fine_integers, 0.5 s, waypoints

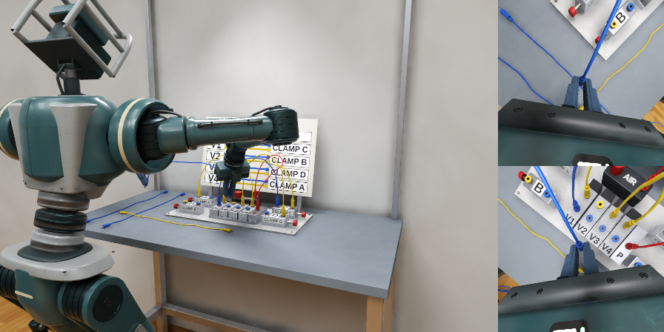R 468 -203 124, 29 34 -89, 77 -64 1, 10. L 481 179 125, 23 -36 -90, -84 -54 0, 10. Base. Camera -665 -823 462, 89 42 -19, 43 -90 -1
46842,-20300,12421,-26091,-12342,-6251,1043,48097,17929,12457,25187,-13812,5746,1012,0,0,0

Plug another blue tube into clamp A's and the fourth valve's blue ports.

47217,-23570,12014,-28439,-5105,-9387,45,52625,6155,11981,27276,-8021,8801,16,4,-23,-1
